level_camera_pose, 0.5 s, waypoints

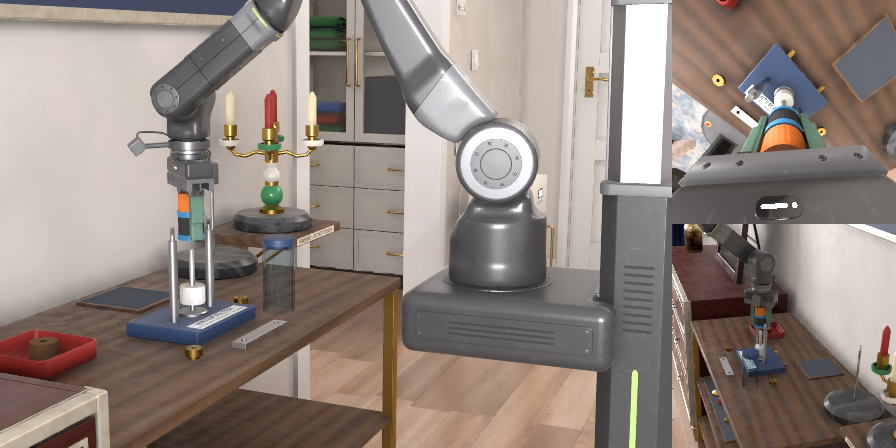R -241 307 1640, 0 100 0, -44 0 90, 44. Base. Camera 476, 0 18 98, 100 0 0
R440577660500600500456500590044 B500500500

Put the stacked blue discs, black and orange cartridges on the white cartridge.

R440585660500600500456500590034
